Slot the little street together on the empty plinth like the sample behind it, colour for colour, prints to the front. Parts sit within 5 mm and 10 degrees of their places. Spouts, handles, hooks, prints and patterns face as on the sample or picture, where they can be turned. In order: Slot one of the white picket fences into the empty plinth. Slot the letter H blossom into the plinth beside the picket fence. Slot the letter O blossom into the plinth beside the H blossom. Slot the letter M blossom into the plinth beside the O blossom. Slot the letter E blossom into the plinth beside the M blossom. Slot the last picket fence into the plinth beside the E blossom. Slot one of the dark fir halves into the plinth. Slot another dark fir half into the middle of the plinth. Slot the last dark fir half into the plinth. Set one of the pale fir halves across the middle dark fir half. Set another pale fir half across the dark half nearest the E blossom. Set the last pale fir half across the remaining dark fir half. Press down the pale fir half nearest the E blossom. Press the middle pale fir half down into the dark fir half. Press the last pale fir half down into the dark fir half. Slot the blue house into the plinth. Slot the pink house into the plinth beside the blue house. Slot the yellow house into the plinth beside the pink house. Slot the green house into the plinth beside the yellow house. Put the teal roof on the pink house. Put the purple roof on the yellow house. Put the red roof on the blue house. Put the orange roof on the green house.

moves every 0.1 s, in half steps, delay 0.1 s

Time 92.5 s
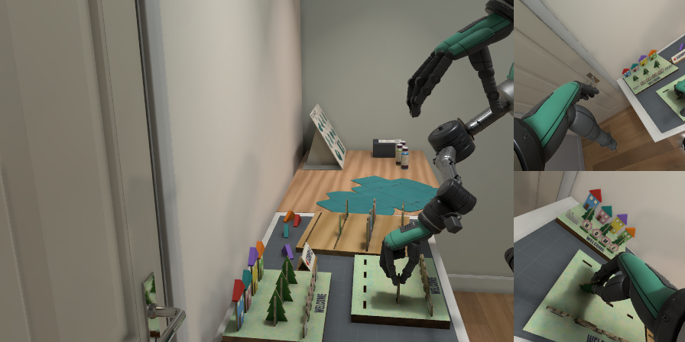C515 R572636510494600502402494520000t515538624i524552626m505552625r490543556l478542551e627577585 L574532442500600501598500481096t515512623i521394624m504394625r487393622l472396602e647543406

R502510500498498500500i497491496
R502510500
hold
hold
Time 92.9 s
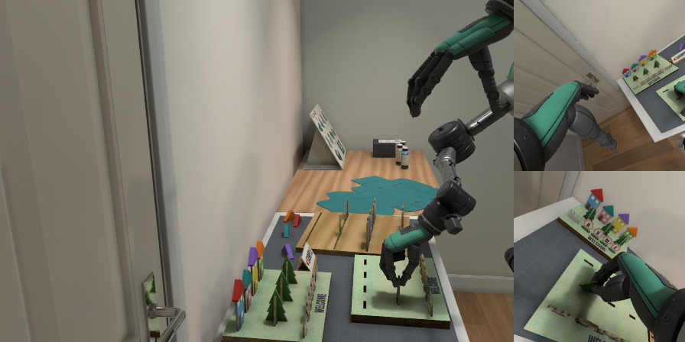C515 R573637510494600500402494519000t515539624i524552626m506552625r490543556l478542551e627577586 L574532442500600501598500481096t515512623i521394624m504394625r487393622l472396602e647543406

hold
R500502500t502513496i499493498m499494497
Rt501504499i500498499m500498499
R500500500t500499500i500501500m500501500
Rt500499500
Rt500498500i500502500m500502500
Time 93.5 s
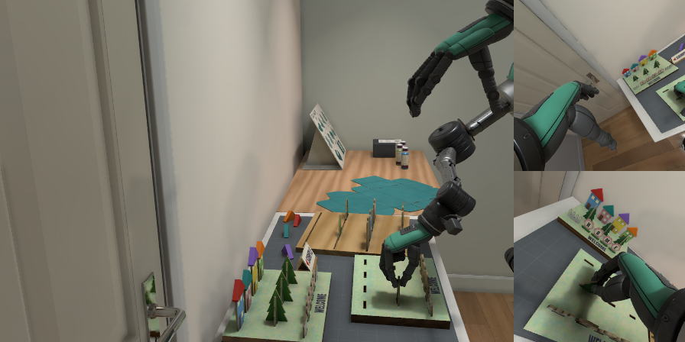C515 R573637510494600500402494519001t515537625i524554626m506553625r490543556l478542551e627577585 L574532442500600501598500481096t515512623i521394624m504394625r487393622l472396602e647543406

Rt500498500i500502500m500502500
Rt500495500i499508500m500507500r500499501l500499501
Rt500494500i500508500m500508500r500499502l500500503
Rt500497500r500498506l500499504
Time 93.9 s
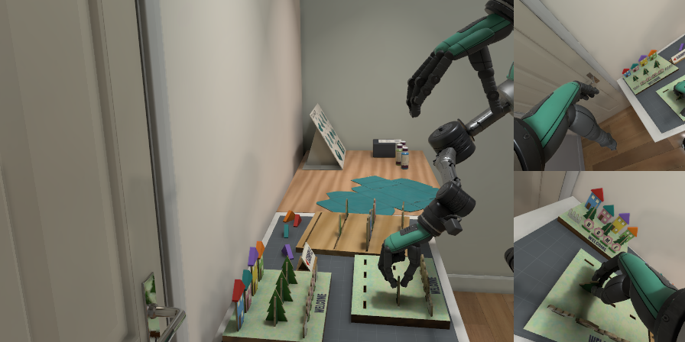C515 R572638510494600500402494519010t515534625i523558626m506558625r490543556l478542551e627577585 L574532442500600501598500481096t515512623i521394624m504394625r487393622l472396602e647543406

Rm500503500r500499504l501498506
R500492500r500498506
R500480500r500499505l500499502
R500470508l500500502
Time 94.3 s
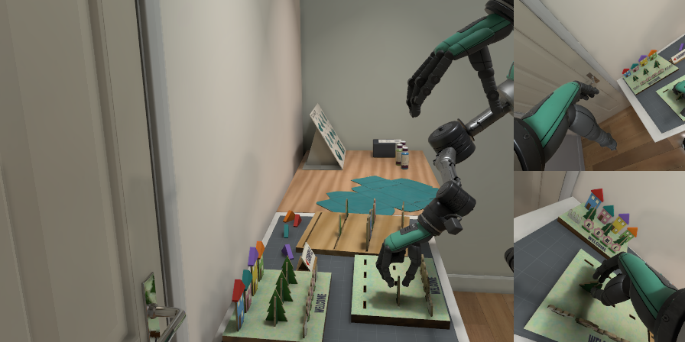C515 R573637510494600500402494519016t515531625i524563626m506562625r490540563l479540557e627577585 L574532442500600501598500481096t515512623i521394624m504394625r487393622l472396602e647543406

R503466517
R504468540500502498500r500500501
R506470562
R507476585500502498500l501499501
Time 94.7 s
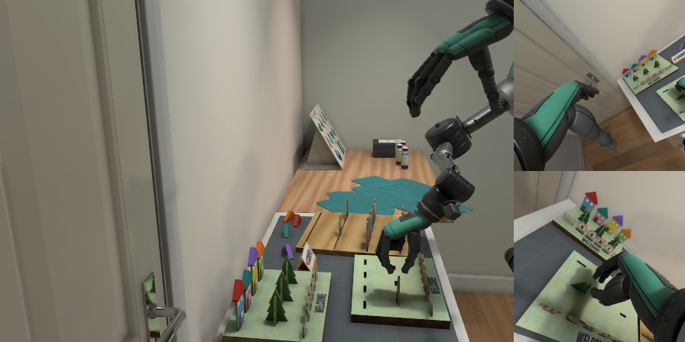C515 R573630515495600501402495519016t515532625i524563626m506562625r490540566l478540559e626576590 L574532442500600501598500481096t515512623i521394624m504394625r487393622l472396602e647543406

R510478600
R510480608500504498500
R510480610e531480598
R512484611500504498500e536476595
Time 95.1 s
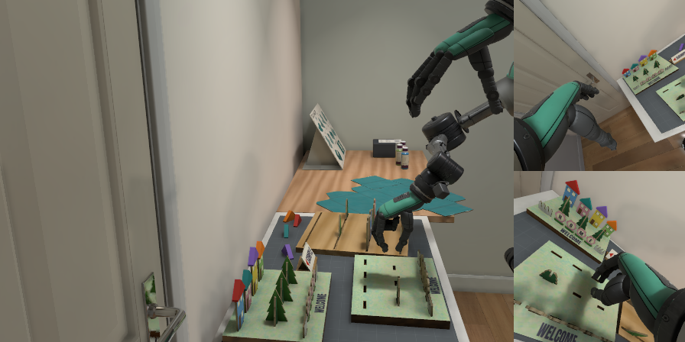C515 R575626532495600500402495521016t515532625i524563626m506562625r490540566l479539560e630575608 L574532442500600501598500481096t515512623i521394624m504394625r487393622l472396602e647544406

R512486611e542474594
R512488611498504498500e551476590
R510488610e556472585
R510490610500502498500e562468578
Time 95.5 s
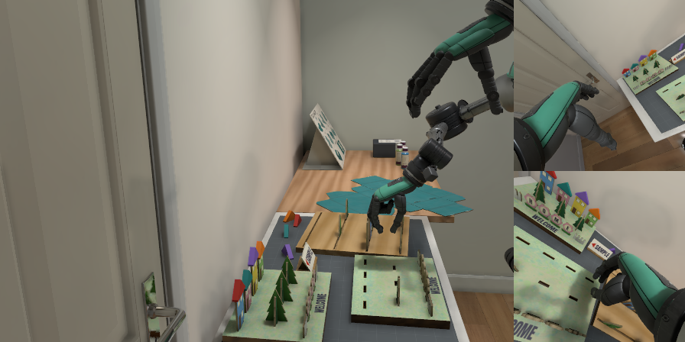C515 R577623558496600500403496523016t515532625i524563626m506562625r490540566l479539560e638570628 L574532442500600501598500481096t515512623i521394624m504394625r487393622l472396602e647544406

R512492611500502498500e565466573
R512492613500504498500e568464567
R512496613e571464560
R510496612500504498500e571462551
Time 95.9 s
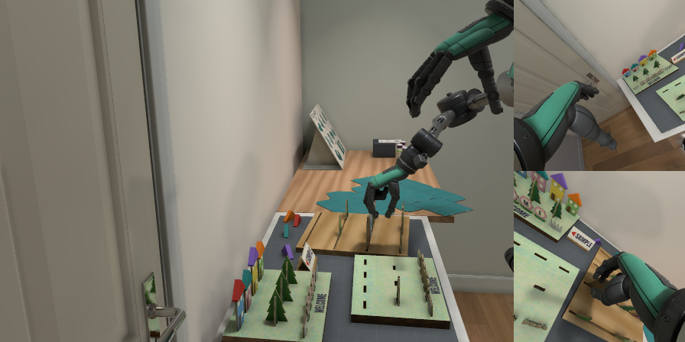C515 R579621581497600500403497525016t515532625i524563626m506562625r490540566l479539560e651563643 L574532442500600501598500481096t515512623i521394624m504394625r487393622l472396602e647544406

R512498611
R512502613498504498500
R512506613
R510512608
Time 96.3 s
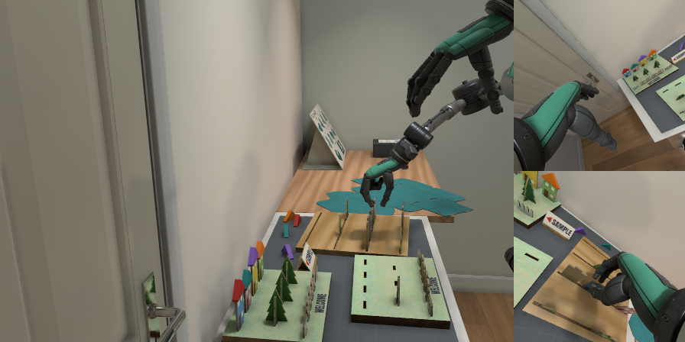C515 R581621603498600500404498527016t515532625i524563626m506562625r490540566l479539560e666555653 L574532442500600501598500481096t515512623i521394624m504394625r487393622l472396602e647543406

R510516602500502500500
R508522589500504500500
R507528573
R504532548
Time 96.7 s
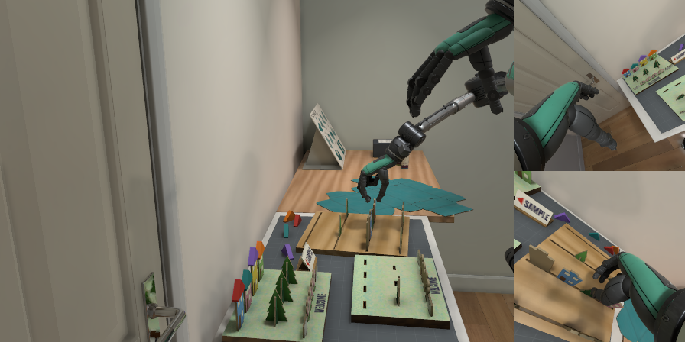C515 R583625623499600500404499529016t515532625i524563626m506562625r490540566l479539560e677550657 L574532442500600501598500481096t515512623i521394624m504394625r487393622l472396602e647543406

R503530525500502498500
R502520511
hold
R500502500
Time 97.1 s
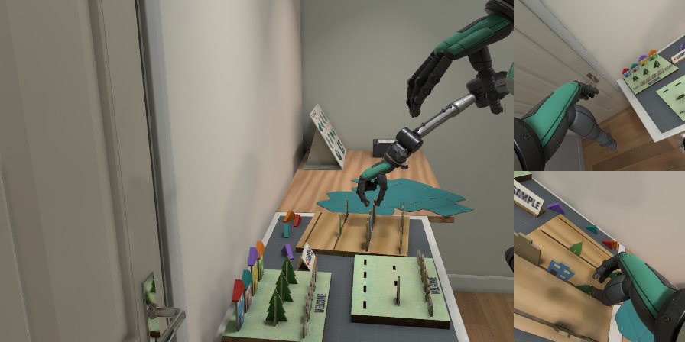C515 R583630628499600499404500530016t515532625i524563626m506562625r490540566l479539560e679550657 L574532442500600501598500481096t515512623i521394624m504394625r487393622l472396602e647543406

hold
hold
R500504500
R498514498
R498526498500500502500
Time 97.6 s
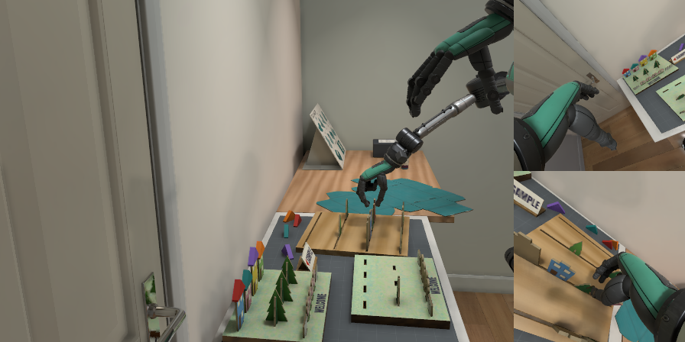C515 R584630628499600500404499530016t515532625i524563626m506562625r490540566l479539560e679551657 L574532442500600501598500481096t515512623i521394624m504394625r487393622l472396602e647543406

R500532498t500501500i500498500m500499500
R500530500t500506500i500493500m500495500
R500522500e490502498
R500514500t500506500i500493499m500495500
